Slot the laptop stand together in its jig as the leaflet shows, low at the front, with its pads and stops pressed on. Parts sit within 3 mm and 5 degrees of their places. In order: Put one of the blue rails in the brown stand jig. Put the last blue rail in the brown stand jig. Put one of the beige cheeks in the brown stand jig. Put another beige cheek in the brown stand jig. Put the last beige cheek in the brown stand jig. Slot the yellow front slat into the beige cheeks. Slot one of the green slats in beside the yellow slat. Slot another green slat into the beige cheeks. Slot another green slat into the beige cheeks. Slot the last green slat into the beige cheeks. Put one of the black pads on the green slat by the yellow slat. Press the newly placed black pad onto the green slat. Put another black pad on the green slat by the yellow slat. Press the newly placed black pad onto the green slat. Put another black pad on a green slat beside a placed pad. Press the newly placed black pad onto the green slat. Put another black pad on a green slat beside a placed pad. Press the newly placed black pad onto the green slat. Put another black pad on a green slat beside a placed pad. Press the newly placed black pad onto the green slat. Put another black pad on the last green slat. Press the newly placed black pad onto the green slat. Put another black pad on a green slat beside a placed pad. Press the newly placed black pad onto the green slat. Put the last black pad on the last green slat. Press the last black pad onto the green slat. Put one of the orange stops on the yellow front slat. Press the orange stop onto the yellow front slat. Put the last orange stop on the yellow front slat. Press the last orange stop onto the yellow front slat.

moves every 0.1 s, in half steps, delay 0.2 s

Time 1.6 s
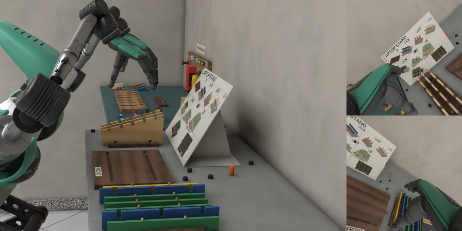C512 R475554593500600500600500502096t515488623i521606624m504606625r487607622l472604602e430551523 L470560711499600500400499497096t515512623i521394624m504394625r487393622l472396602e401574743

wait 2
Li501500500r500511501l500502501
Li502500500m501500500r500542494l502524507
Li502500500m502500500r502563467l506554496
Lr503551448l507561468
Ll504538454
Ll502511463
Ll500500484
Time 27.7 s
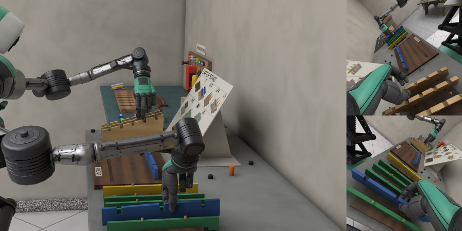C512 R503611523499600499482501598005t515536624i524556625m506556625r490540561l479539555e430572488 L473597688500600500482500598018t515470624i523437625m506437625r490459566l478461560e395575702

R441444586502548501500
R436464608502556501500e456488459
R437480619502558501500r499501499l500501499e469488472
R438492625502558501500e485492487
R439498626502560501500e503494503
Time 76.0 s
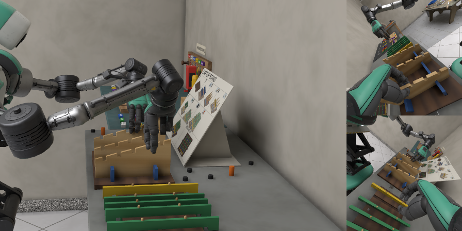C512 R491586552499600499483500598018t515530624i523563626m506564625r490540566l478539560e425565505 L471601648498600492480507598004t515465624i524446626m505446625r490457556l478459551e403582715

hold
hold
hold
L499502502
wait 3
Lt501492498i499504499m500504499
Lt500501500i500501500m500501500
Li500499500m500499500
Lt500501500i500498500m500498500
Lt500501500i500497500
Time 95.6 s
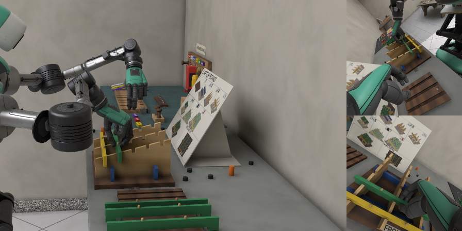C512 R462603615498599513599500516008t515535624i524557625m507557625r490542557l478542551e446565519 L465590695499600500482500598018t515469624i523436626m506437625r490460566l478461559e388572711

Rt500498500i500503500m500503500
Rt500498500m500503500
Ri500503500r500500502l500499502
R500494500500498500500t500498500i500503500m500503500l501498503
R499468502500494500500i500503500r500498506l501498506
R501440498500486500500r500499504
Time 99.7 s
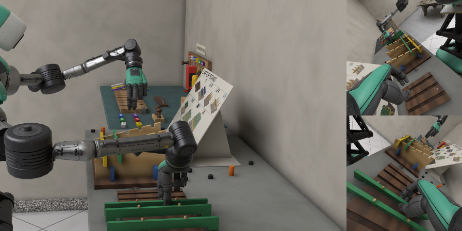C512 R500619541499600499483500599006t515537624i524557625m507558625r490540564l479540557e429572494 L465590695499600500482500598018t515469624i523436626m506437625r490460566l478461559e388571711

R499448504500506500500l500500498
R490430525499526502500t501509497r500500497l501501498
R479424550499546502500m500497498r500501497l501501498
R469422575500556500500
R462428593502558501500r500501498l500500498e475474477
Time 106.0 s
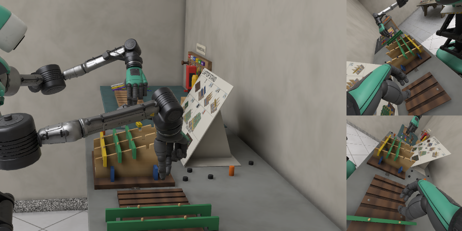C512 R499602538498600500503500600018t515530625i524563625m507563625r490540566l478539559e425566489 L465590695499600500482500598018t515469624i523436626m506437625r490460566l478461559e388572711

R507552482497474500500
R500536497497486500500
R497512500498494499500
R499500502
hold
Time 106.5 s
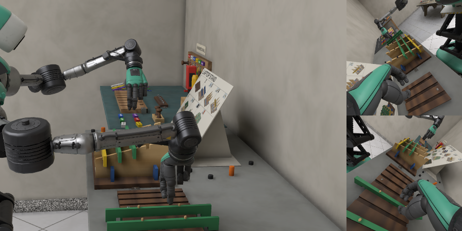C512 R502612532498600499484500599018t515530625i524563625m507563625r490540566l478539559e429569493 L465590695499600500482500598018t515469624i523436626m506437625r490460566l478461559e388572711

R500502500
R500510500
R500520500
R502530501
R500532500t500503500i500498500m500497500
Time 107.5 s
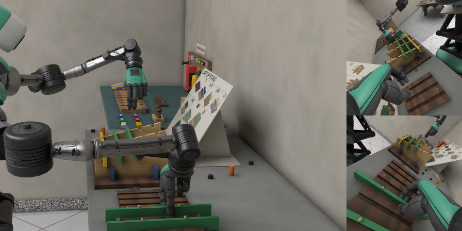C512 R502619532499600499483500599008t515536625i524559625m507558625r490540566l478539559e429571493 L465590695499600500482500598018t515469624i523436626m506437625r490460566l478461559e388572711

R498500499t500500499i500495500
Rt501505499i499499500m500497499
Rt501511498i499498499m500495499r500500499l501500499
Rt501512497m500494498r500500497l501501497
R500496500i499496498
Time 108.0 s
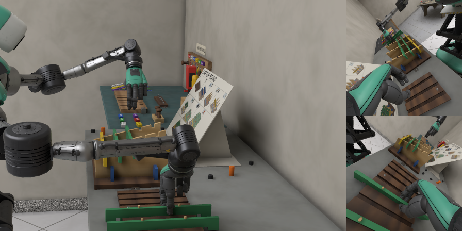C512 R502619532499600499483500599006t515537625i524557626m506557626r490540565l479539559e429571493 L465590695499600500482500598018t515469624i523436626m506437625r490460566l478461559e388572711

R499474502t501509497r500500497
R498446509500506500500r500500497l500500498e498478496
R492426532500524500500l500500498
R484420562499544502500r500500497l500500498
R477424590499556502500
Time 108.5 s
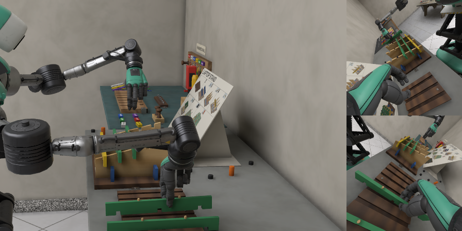C512 R501610534499600499490501599005t515537625i524557625m506557626r491540561l479540555e428568492 L465590695499600500482500598018t515469624i523436626m506437625r490460566l478461559e388571711

R474428609502560501500r499501498l500501498
R471436619502560501500
R470442623502560501500
R468448627503560503500r500501499l500501499e522480518
R469452628503560503500
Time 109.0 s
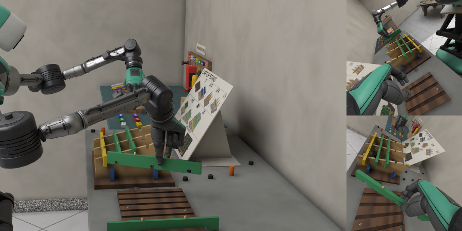C512 R495593562498600499540502592005t515537625i524557625m506557626r490541558l478541553e425564489 L465590695499600500482500598018t515469624i523436626m506437625r490460566l478461559e388572711

R471458629503560503500
R472466630502560501500r500501499
R471472632502560501500
R472478630503560500500e565466601
R475496617503560500500e555468606
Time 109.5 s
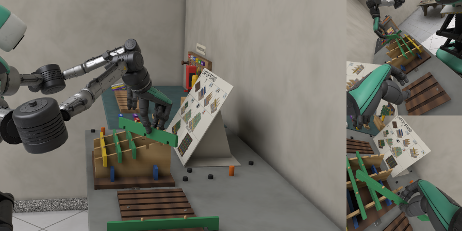C512 R487583595497600502581502559005t515537625i524557625m506557626r490542557l478542552e438558504 L465590695499600500482500598018t515469624i523436626m506437625r490460566l478461559e388572711

R479514597503558500500e543476601
R486536567502548501500
R491548539502534501500
R496536517
hold
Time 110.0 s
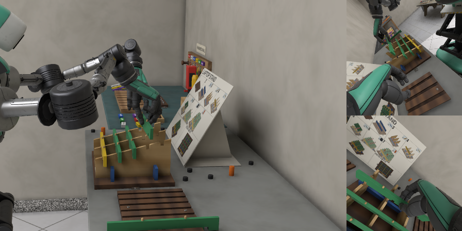C512 R482588617498600504598501519005t515537625i524557625m506557626r490542557l478542552e448554526 L465590695499600500482500598018t515469624i523436626m506437625r490460566l478461559e388572711

R498500499501500498500
hold
hold
R499506502498496499500
R499512504497494497500
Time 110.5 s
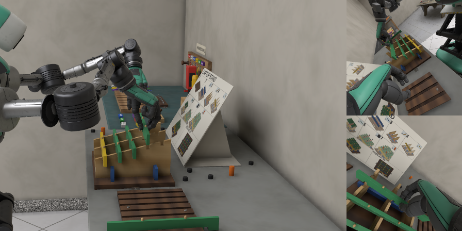C512 R482590618499600505599501517005t515537625i524557625m506557626r490542557l478542552e448555526 L465590695499600500482500598018t515469624i523436626m506437625r490460566l478461559e388572711

R499518502500494497500
R499520502
R498524499500500500500t500508498i500497499m500494497
R500522500
R500520500
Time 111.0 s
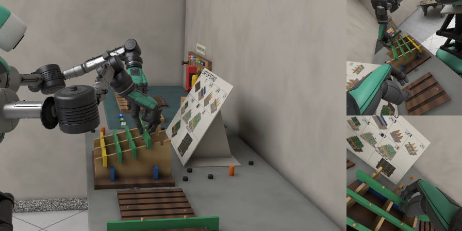C512 R482595618500600504598499520005t515537625i524557625m506557626r490542557l478542552e448557526 L465590695499600500482500598018t515469624i523436626m506437625r490460566l478461559e388572711

R500516500
R498510499
hold
R500502500
R500502500
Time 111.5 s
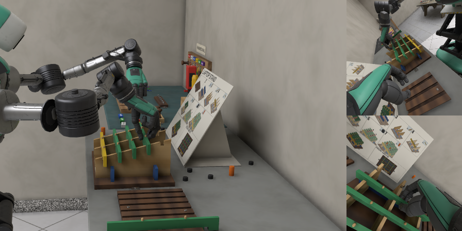C512 R482598618500600504598499520005t515537625i524557625m506557625r490542557l478542552e448559526 L465590695499600500482500598018t515469624i523436626m506437625r490460566l478461559e388572711

Rt500507498i499498499m500496498
Rt500502500i500499500m500499500
Rt500499500i500501500m500501500
Rt500499500i500501500m500501500
Rt500498500i500502500m500502500
Rt500498500i500503500m500503500
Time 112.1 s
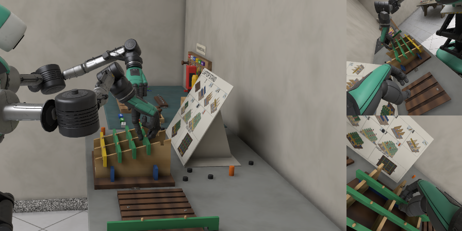C512 R482598618500600504598499520008t515536625i524558625m507558626r490542557l478542552e448559526 L465590695499600500482500598018t515469624i523436626m506437625r490460566l478461559e388572711

Rt500496500i500504500m500504500
Ri500502500m500502500r500499502l500499502
Rt500498499r500499504
Ri500499500l501498506
R500496500t500499499i500501500m500501500r500497504
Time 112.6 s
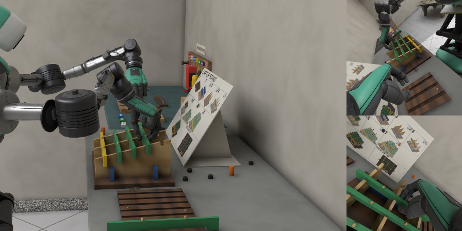C512 R482599618500600504598499520015t515532625i524562625m507561626r490541559l478541553e448559526 L465590695499600500482500598018t515469624i523436626m506437625r490460566l478461559e388572711

R500474500500496500500m500502500r500499505l500500503
R501450498500492500500r500500505l500500502e497476497
R504444483500484500500e491476477
R508454460500476500500e483488452
R513472428500466500500l500499501e470506420
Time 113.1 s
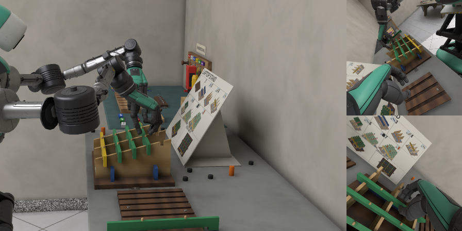C512 R482591617500600504597499526018t515531624i524563625m507563626r490540566l479540559e447556524 L465590695499600500482500598018t515469624i523436626m506437625r490460566l478461559e388572711

R520486404500462500500e455512400
R524500384499458502500
R526508376499454502500
R528516370500452500500
R528522367498450499500
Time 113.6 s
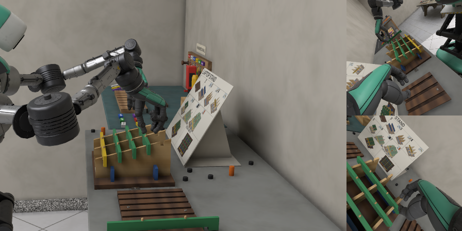C512 R488588592498600503582500557018t515531624i524563625m507563626r490541566l478539560e436559501 L465590695499600500482500598018t515469624i523436626m506437625r490460566l478461559e388572711

R528526367498450499500
R528528367498448499500
R529530368498446499500
R529530368498446499500e477504484
R528530370498446499500e497502497
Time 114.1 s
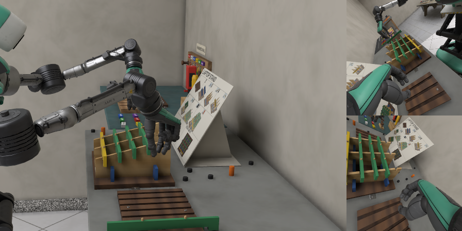C512 R495595558498600501550500587018t515531624i524563625m507563626r490541566l478539560e421564486 L465590695499600500482500598018t515469624i523436626m506437625r490460566l478461559e388572711

R528530370498446499500e509504508
R525532373498448499500e526506519
R525532380497452500500e540508530
R522532399497456500500e546504538
R518536422498460499500
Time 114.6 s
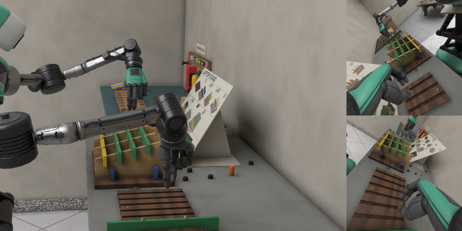C512 R502603525498600501507500600018t515531624i524563625m507563626r490541566l478539560e424565488 L465590695499600500482500598018t515469624i523436626m506437625r490460566l478461559e388571711

R510538456498470499500
R503540484497480500500
R498526499496488499500
R499510502
hold
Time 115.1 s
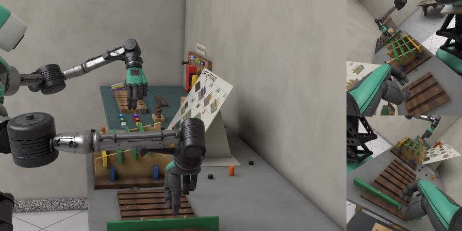C512 R505612514498600500483500599018t515531624i524563625m507563626r490541566l478539560e431567495 L465590695499600500482500598018t515469624i523436626m506437625r490460566l478461559e388572711

hold
R500510500
R503522500
R502530501
R500532500t500502500i500497500m500496500
R498524499t500504500i500495500m500494500
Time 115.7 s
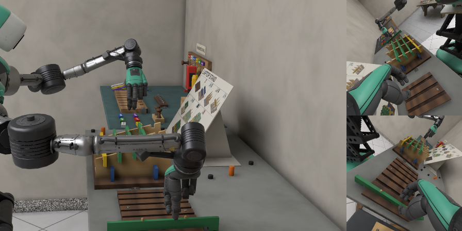C512 R505615514498600499483501599018t515531624i524563625m507563626r490541566l478539560e432568496 L465590695499600500482500598018t515469624i523436626m506437625r490460566l478461559e388572711

R498514499
Rt500504500i500495500m500494499
Rt500503500i500495500m500494499
Rt500501500i500495500m500499500
R500500500i499499500m499499500
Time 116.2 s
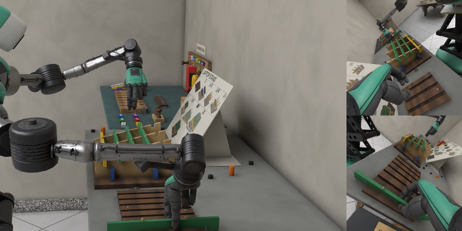C512 R505619514498600499483501599008t515535624i524557626m507557626r490541566l478539560e431569496 L465590695499600500482500598018t515469624i523436626m506437625r490460566l478461559e388572711

Rt501506498i499498498m499497498r500500499l501500499
Rt501509497i499497498m499495497r500500497l501500497
hold
R500494500i499496499m500495498r500500497l501500497
R500472503t501507498r500500497l501501497
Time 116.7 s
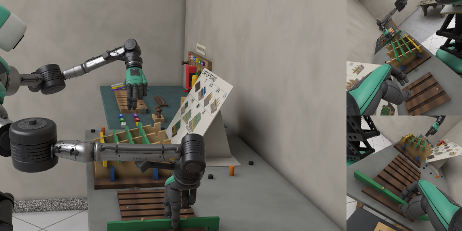C512 R505620514498600499483501599006t515536624i524556625m506556625r490540564l479539558e431569496 L465590695499600500482500598018t515469624i523436626m506437625r490460566l478461559e388572711

R499446510500504500500r500500497
R495428537500518500500r500500497l500500498
R489422569499534502500r500500497l500500498
R485428599500546503500e460480464
R482438618502554501500
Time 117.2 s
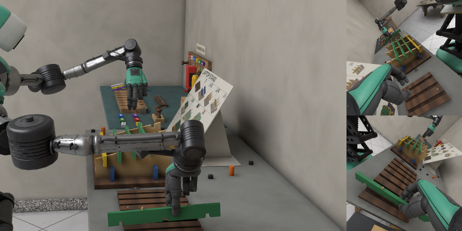C512 R505611517498600499488501599005t515536624i524556625m506555625r490540560l479540554e430567494 L465590695499600500482500598018t515469624i523436626m506437625r490460566l478461559e388572711

R482448628502558501500t500507498r499501499l500501499
R482450631502560501500
R484454632502560501500
R484456632502560501500m500496498r500501499l500501499
R484458632503560500500e533480530
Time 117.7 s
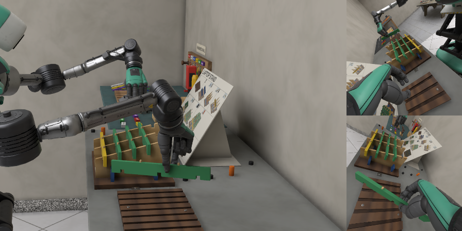C512 R501595547497600499534502594005t515535624i524556625m506555625r490541558l479541552e423563488 L465590695499600500482500598018t515469624i523436626m506437625r490460566l478461559e388572711

R484460632503560500500e544474541
R484462632503560500500
R485470633503560503500
R487470638504558501500
R485480633502556501500e561462611
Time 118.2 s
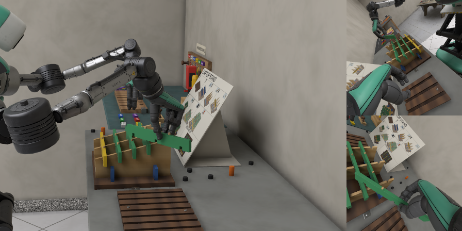C512 R496584584497600501580501560005t515535624i524556625m507555625r490542557l478542551e436557501 L465590695499600500482500598018t515469624i523436626m506437625r490460566l478461559e388572711

R486494623502552501500
R489508608501544498500
R493532577501528498500
R496540549501514498500
R498530522502506501500
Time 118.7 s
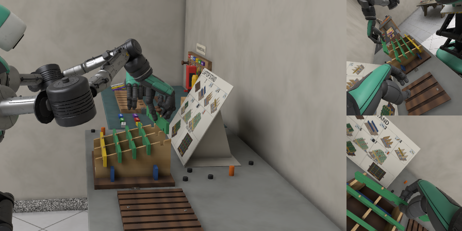C512 R493582615498600504598501521005t515535624i524556625m507555625r490542557l478542551e448551528 L465590695499600500482500598018t515469624i523436626m506437625r490460566l478461559e388572711

R498512506
hold
hold
hold
hold
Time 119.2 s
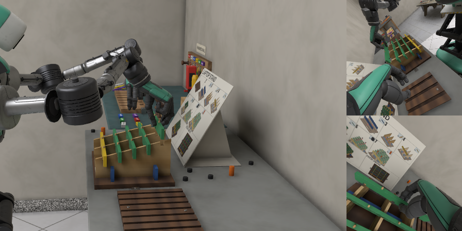C512 R492588620498600504599501517005t515535624i524556625m507555625r490542557l478542551e449553531 L465590695499600500482500598018t515469624i523436626m506437625r490460566l478461559e388572711

R502506501503498500500t499507498r500501499
R503512503506496499500
R503520503
R500522500
R499524502
R499520502
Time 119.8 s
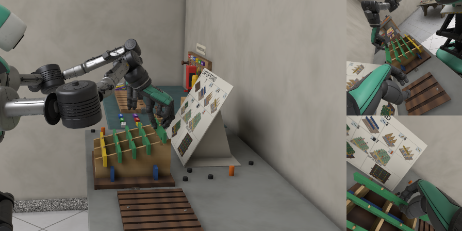C512 R493591620498600507598501519005t514535624i524555625m507555625r490542556l478542551e449555529 L465590695499600500482500598018t515469624i523436626m506437625r490460566l478461559e388572711

R500520500
R498522499e500502497
hold
hold
hold
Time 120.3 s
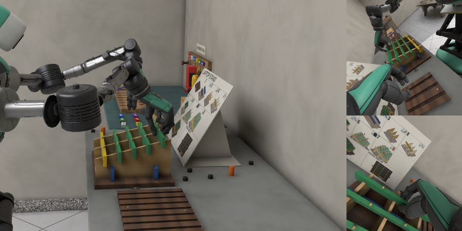C512 R493596620498600507598501518005t514535624i524555625m507555625r490542556l478542551e449557529 L465590695499600500482500598018t515469624i523436626m506437625r490460566l478461559e388572711

R498498499
hold
hold
R500486500
R500472500
R500462500503500500500
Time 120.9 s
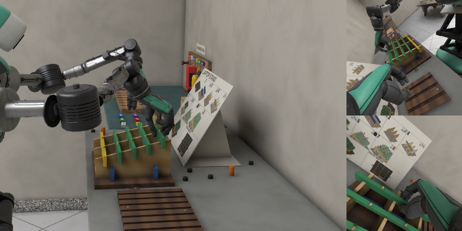C512 R493596620498600507598501518005t514535624i524555625m507555625r490542556l478542551e449556529 L465590695499600500482500598018t515469624i523436626m506437625r490460566l478461559e388572711

R498464499504500501500
R500476497504500501500
R500488497503500500500
hold
Rt501508498m499497499
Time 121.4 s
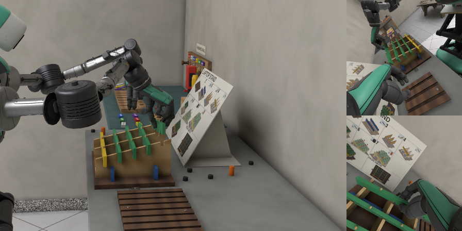C512 R493589620498600509598500518005t514535624i524555625m507555625r490542556l478542551e448554528 L465590695499600500482500598018t515469624i523436626m506437625r490460566l478461559e388572711

hold
hold
hold
R500504497514500502500
R500508497527500502500
R499508494523500501500
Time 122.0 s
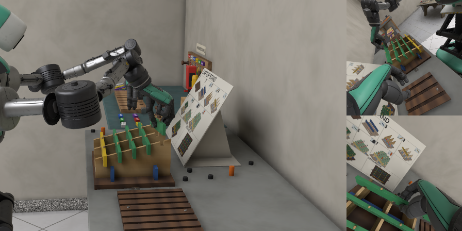C512 R493589620498599510598500519005t514535624i524556625m506555625r490542556l478542551e448554528 L465590695499600500482500598018t515469624i523436626m506437625r490460566l478461559e388572711

R500508497
R499514502
R497520503
R499522502
R500520497
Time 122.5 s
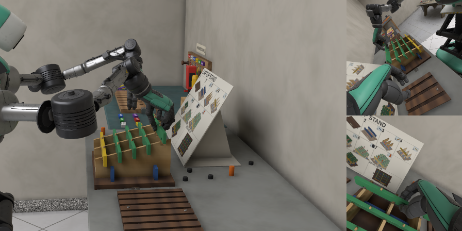C512 R493592620497597522598499518005t514535624i524555625m506556625r490542556l478542551e447559522 L465590695499600500482500598018t515469624i523436626m506437625r490460566l478461559e388572711

R500520497e500502500
R498518499e500500500
R500510500
hold
hold
